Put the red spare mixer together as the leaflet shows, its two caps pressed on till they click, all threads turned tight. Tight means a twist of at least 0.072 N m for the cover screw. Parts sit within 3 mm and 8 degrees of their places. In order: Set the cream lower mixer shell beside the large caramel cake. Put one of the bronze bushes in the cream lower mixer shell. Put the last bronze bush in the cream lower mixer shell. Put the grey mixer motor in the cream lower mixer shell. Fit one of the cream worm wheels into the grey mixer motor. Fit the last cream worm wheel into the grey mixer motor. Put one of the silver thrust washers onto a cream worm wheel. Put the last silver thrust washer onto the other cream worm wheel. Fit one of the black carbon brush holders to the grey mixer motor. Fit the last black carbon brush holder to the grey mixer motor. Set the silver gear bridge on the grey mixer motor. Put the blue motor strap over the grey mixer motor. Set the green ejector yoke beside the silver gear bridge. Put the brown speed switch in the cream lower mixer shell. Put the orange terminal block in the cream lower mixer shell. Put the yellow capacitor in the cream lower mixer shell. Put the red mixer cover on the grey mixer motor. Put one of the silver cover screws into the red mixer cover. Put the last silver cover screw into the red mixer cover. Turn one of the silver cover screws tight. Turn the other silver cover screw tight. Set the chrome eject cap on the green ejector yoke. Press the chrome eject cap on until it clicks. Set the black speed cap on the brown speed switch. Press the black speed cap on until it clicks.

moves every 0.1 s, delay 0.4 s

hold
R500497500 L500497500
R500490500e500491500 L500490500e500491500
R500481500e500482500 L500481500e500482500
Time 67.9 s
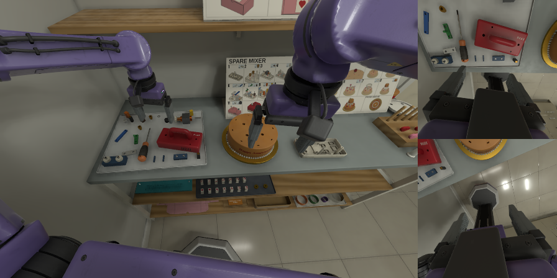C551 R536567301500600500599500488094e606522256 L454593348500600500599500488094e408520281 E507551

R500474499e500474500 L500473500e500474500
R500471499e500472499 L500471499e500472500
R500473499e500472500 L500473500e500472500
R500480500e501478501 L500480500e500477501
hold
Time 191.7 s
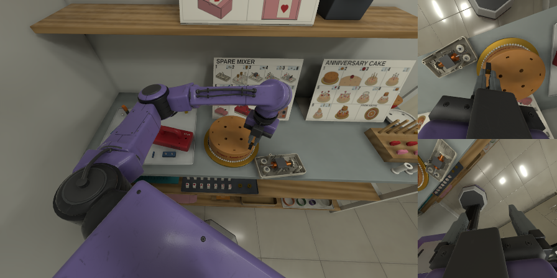C555 R606566254500600500586500448094e619549181 L545621331499600500412500547011e463579340 E531555

L557512498501476498500e554501465
L548522498501477498500
L533529499500483498500
L519529500500489499500
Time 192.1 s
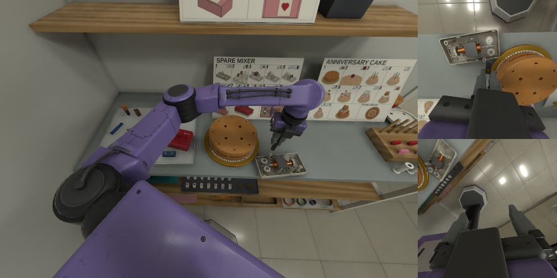C555 R606565254500600500586500448094e619548181 L566620330500600499402500520011e483575334 E531555

L508521501
hold
hold
hold
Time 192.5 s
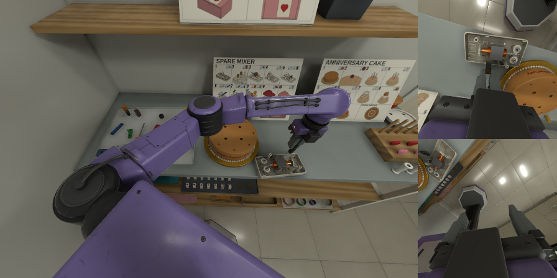C555 R606566254500600500586500449094e619549181 L583626330500600500400500494011e499576322 E531555

hold
L500511502
L499521503
L499530503
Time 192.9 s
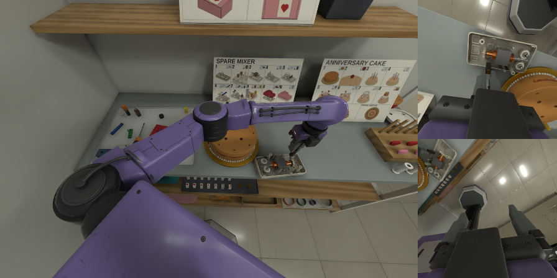C555 R606566254500600500586500449094e619549181 L585631330501600500401501490011e501578320 E531555

L499531502501500500500e499516498
L499528500e501517497
L500522499e500513497
L500515498
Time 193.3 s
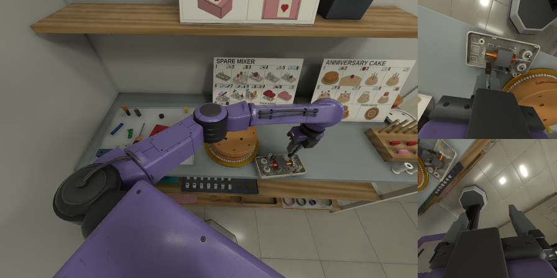C555 R606566254500600500586500448094e619549181 L585635330501600500401501490011e501580320 E531555

L501509498
L501506498
L501504498
L500504499
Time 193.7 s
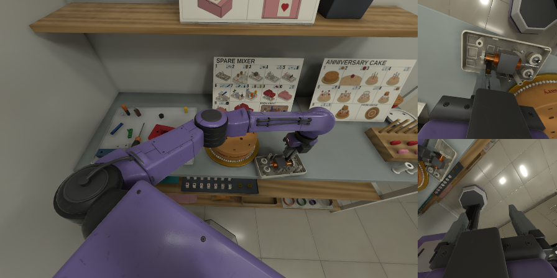C555 R606565254500600500586500448094e619549181 L585643330500600501401501489011e501584319 E531555

L500503499
hold
L500501500
hold
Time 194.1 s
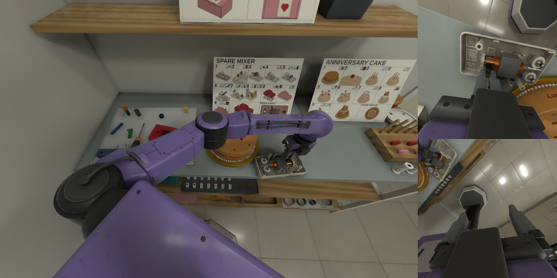C555 R606566254500600500586500448094e619549181 L585646330501600501401501489011e502585318 E531555

hold
L500500500500500500510
L500500500500500500503
hold
L500497500
L499494500
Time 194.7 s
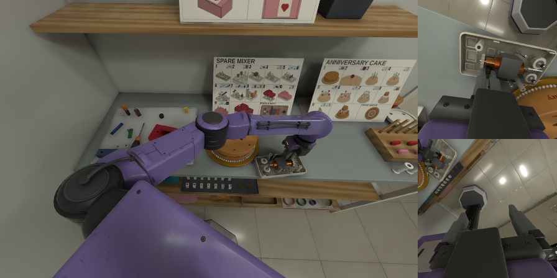C555 R606566254500600500586500448094e619549181 L585647330501600501401501489011e502586318 E531555

L499489500
L499486500
L500481500
L499477500500499500500
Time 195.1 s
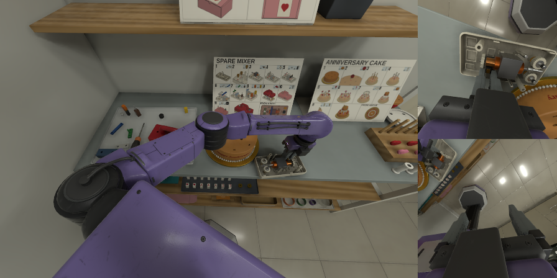C555 R606566254500600500586500448094e619549181 L585647330501600501401501489014e502586318 E531555

L494468502500496500500
L485462505499491500500e485485517
L469465511500484500500e468486529
L454475516500479500522e454489536
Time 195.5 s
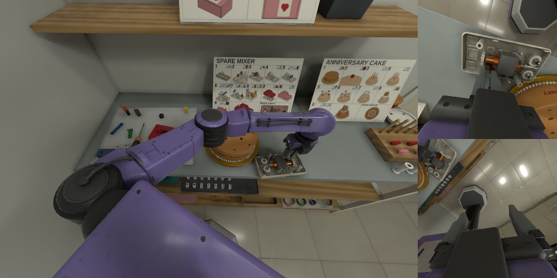C555 R606566254500600500586500448094e619549181 L585644330501600501401501489014e501583319 E531555

L443486520500476500500e444491538
L438494521499475501500e439492534
L436499521499474501500e439495528
L436501521499474501500e439496523
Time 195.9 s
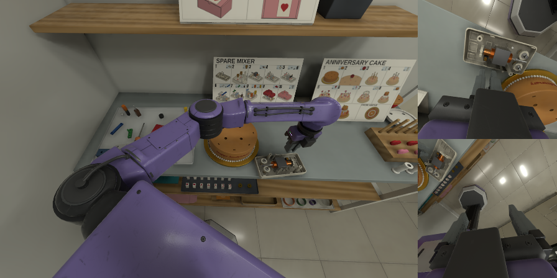C555 R606566254500600500586500449094e619549181 L582633331501600501401501483014e496578324 E531555

L436500521499474501500e438494518
L435502521499474501500e438494514
L435500521499474501500e438493509
L435501522499474501500e438494505
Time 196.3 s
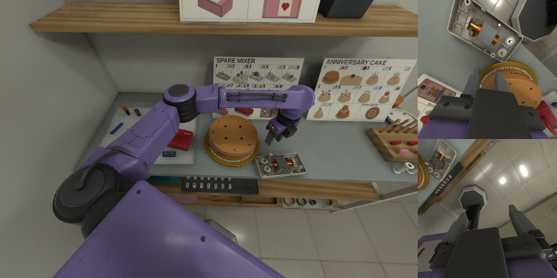C555 R606565254500600500586500448094e619549181 L562628338501600501411502454036e477576336 E531555

L436500521499474501500e439495500
L436501521499474501500e440496495
L436501521500474501500e442497491
L439501520500475501500e446499489
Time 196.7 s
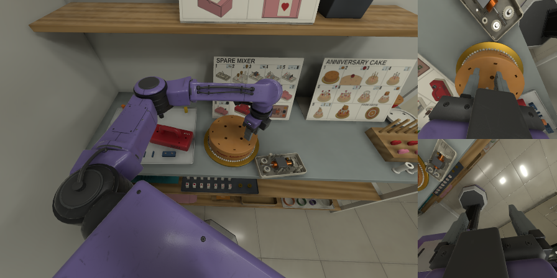C555 R606565254500600500586500448094e619548181 L541627345501600501428501430036e456573341 E531555

L456501515500482501500e462499490
hold
hold
hold
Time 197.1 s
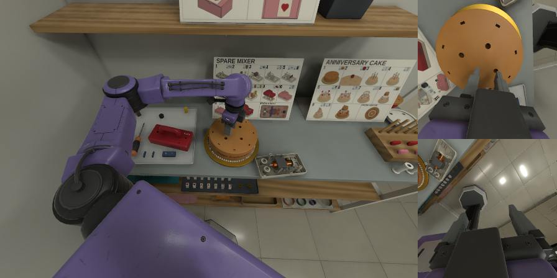C555 R606566254500600500586500449094e619549181 L520628352500600501452501412036e436572340 E531555

L500500500
hold
hold
L499500500
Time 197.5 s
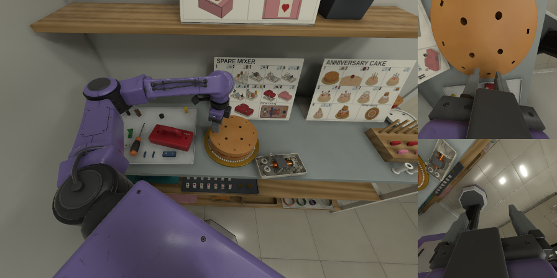C555 R606566254500600500586500449094e620549181 L509628356500600501466501406036e427572338 E531555

L499500500
hold
hold
hold
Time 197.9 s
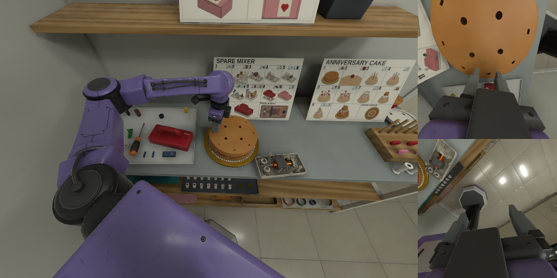C555 R606566254500600500586500449094e619549181 L509628356499600501466501406036e427572338 E531555

L479500507500492499500
L459500514500484499500
L443500520500477500500
L437500521499475500500
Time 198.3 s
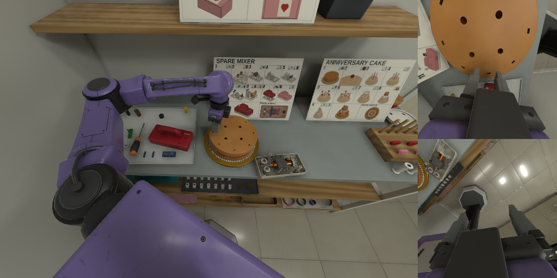C555 R606566254500600500586500448094e619549181 L508628356499600501466501406036e426572338 E531555

L436500521499474500500e457502475
L437500521499474500500e460504473
L438500521500475501500
L437500521500475501500
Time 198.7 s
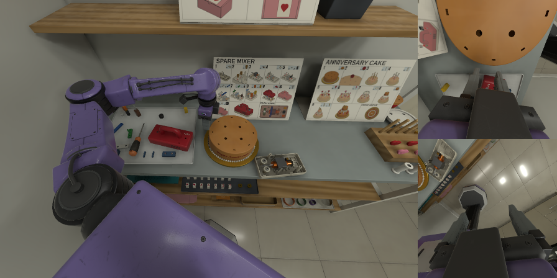C555 R606566254500600500586500449094e619549181 L498628359500600501480501402036e417572334 E531555

L437500521500475501500
L437500521500474500500
L437500522500474500500
L437500522500474500500
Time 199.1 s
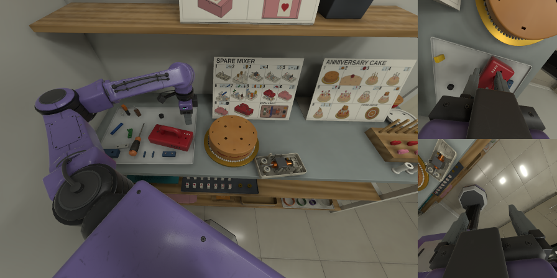C555 R606565254500600500586500448094e619549181 L474628367500600500513500401036e404572325 E531555

L437500521500475501500
L437500521500475501500
L437499521500475501500
L437500521500474500500
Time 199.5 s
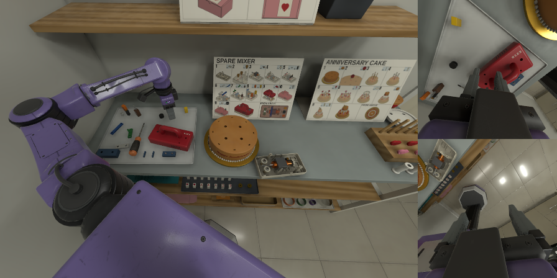C555 R606565254500600500586500448094e619549181 L453628375500600500542500409036e395572316 E531555

L437500521500474500500
L437500521500474500500
L437500521501475501500
L438500521501475501500
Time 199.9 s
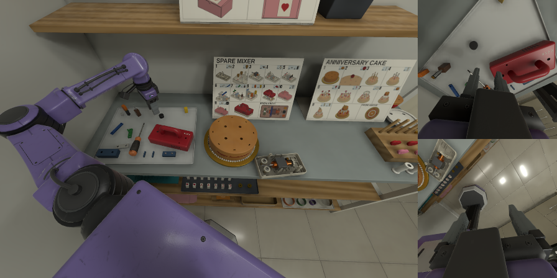C555 R606565254500600500586500448094e619549181 L435628381500600500564500423036e390573310 E531555

L438503521501475501500
L440508521500475500500
L447520519500475500500
L456531516500477501500
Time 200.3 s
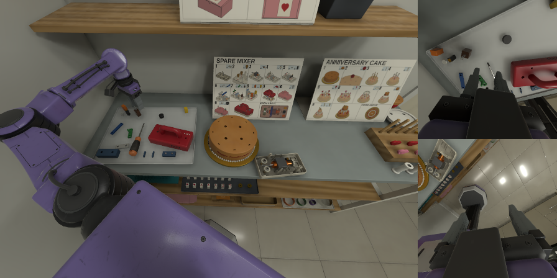C555 R606565254500600500586500448094e619549181 L411628389500600499586499448036e388573308 E531555

L471535511501483501500
L484533506
L494522503
hold
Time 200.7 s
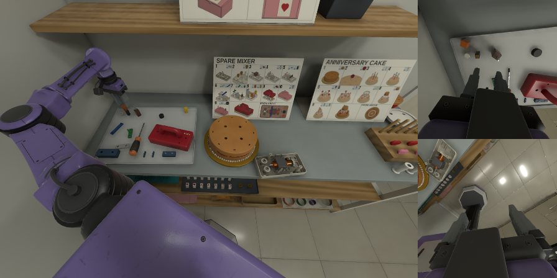C555 R606565254500600500586500448094e619549181 L392632395501600499597499475036e391573311 E531555

L500503500
hold
hold
L500500500500499500500
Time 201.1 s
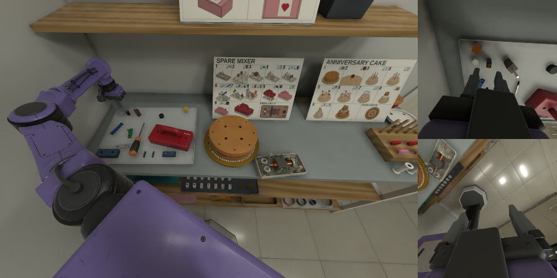C555 R606565254500600500586500448094e619549181 L386642397500600499599500487036e393574315 E531555

hold
hold
hold
hold
hold
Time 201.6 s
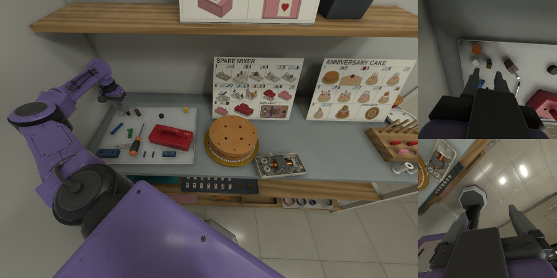C555 R606565254500600500586500448094e619549181 L386642397500600500599500486036e393574315 E531555

L501500500
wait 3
L501505500500498500488
L501510500500496500500
L501515500500494500500
L501515500500494500500
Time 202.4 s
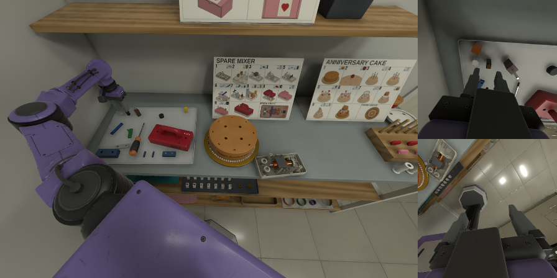C555 R606565254500600500586500448094e619549181 L386642397500600500599500487036e393574315 E531555

L501511500
hold
L501502500500499500500
L501500500500499500476
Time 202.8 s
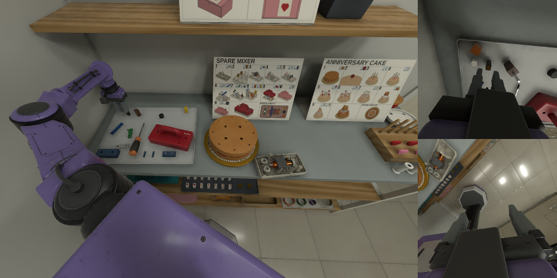C555 R606565254500600500586500448094e619549181 L386645397500600500600500491024e394574315 E531555

hold
L500500500
hold
hold
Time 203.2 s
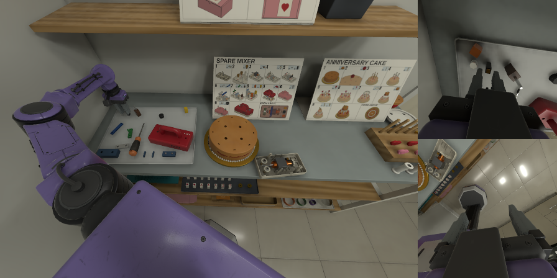C555 R606565254500600500586500448094e619549181 L387648397500600500600500495024e394575316 E531555

hold
hold
hold
hold
hold
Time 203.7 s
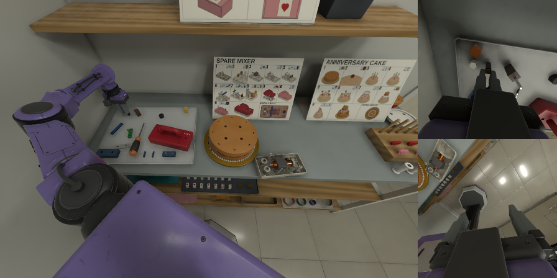C555 R606565254500600500586500448094e619549181 L387648397500600500600500495011e394575316 E531555

L500494500
L501487499
L507477494
L515469488500499500500
L528466479500498500500
L538468472500497500500
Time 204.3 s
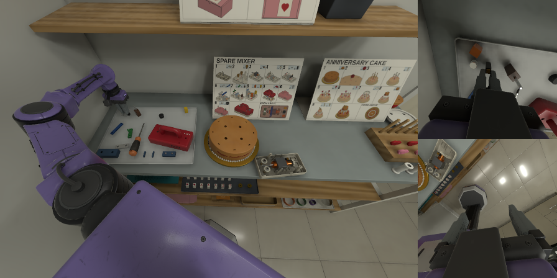C555 R606565254500600500586500448094e619549181 L387647397500600500600500495011e394575316 E531555

Re500500500 L547472469500497500500e484497474
L551476468499497500500
L555479469499497500500
L557482470
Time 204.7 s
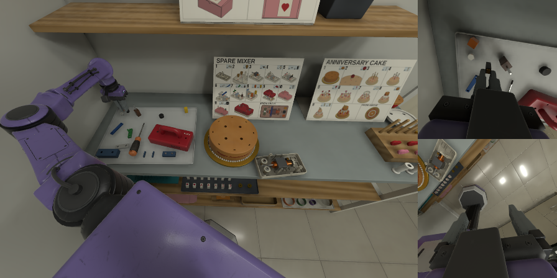C555 R606565254500600500586500448094e619549181 L390640395500600500600500496011e390574311 E531555

L558485471
L559487472499499499500
L560488473
L561489474499499499500
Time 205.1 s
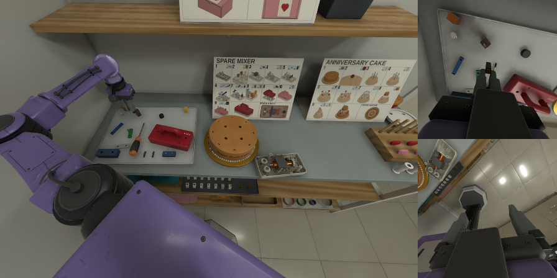C555 R606565254500600500586500448094e619549181 L407630384499600501600501500011e385573303 E531555

L562491475
L562492475499499500500
L562493476
L562493476
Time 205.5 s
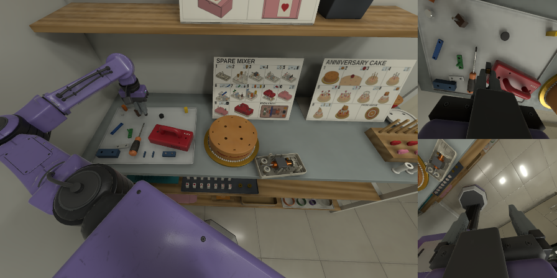C555 R606565254500600500586500448094e619549181 L424626376499600501600501501011e385573302 E531555

L561494477
L561494477
L561495477500499499500
L562496477
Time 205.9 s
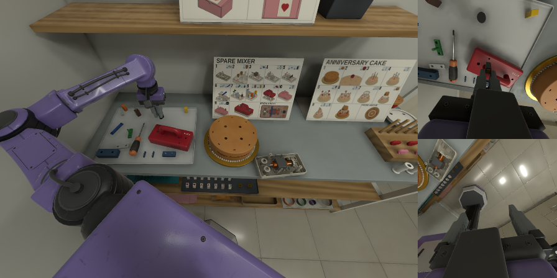C555 R606565254500600500586500448094e619549181 L444623368500600500600500502011e388572308 E531555

L562497477e535499534
L562497477e540499533
L562498477e544498532
L562498477500499500500e546496530
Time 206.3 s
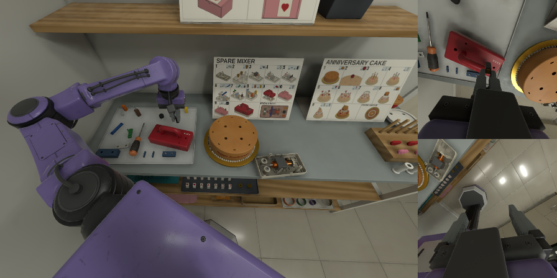C555 R606565254500600500586500448094e619549181 L468620359499600500600501503011e395572317 E531555

L561498476e551497528
L561499476
L561500476500499499500
L561501476e557494517
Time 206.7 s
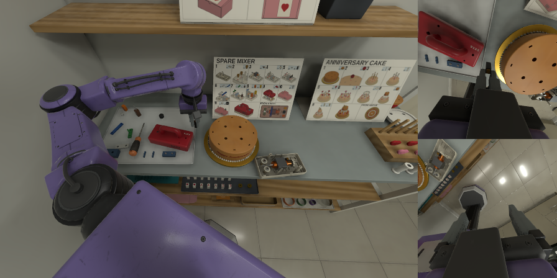C555 R606566254500600500586500448094e619549181 L488620352499600500600501503011e408571329 E531555

L561501476500499499500e559496513
L562501477e560498510
L562502477500499499500e562497505
L562503477500499499500e561499501
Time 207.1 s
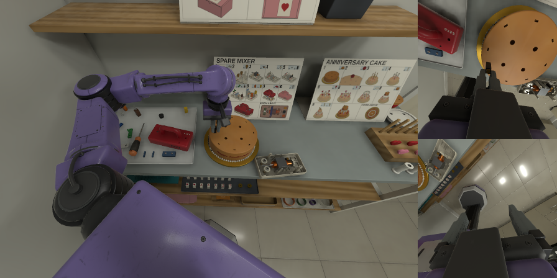C555 R606565254500600500586500448094e619549181 L506619345499600500600501504011e426569338 E531555

L561505476e562500496
L561505476500499499500e560502492
L561506477500499499500e562501487
L561507478500498499500e560503483
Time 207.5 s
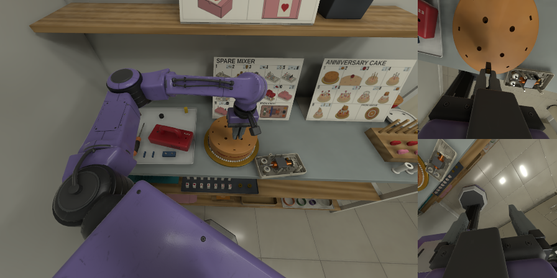C555 R606566254500600500586500449094e619549181 L529620336499600500600501505011e446568341 E531555

L561508478e561505478
L561510478e560506473
L561512478500499499500e558508468
L559513480501498499500e554511464
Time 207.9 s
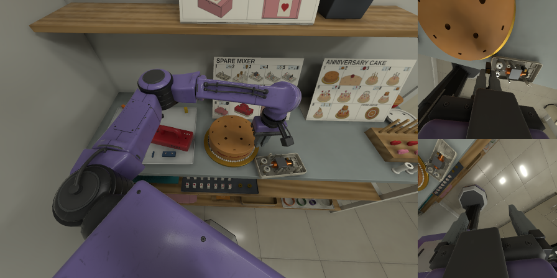C555 R606565254500600500586500448094e619549181 L550621328499600499600501507011e467567339 E531555

L552516483
L542518486501498499500
L526516492
L512511497
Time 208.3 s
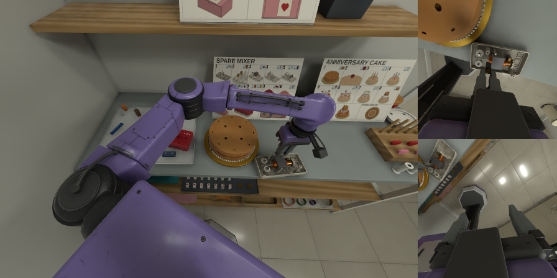C555 R606565254500600500586500448094e619549181 L570624320499600499600501508011e488569331 E531555

L503506501500500499500
hold
hold
hold
